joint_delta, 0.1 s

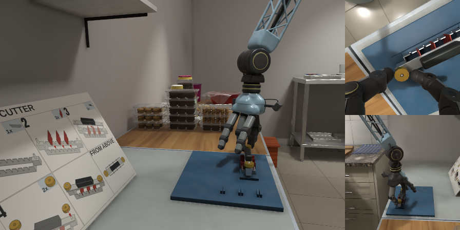R joints 45 44 25 114 -34 26 -32, 619 -235 70, 6 3 -100, 80 59 7, 29, tips 0 -27 176, 30 116 164, 0 25 178, -30 116 164. Torso joints 478. Camera 1005 537 334, -16 -97 -19, -99 17 -2

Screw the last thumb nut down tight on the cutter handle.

R499500499500501500502497t500501500i500507494m500497499r500508494
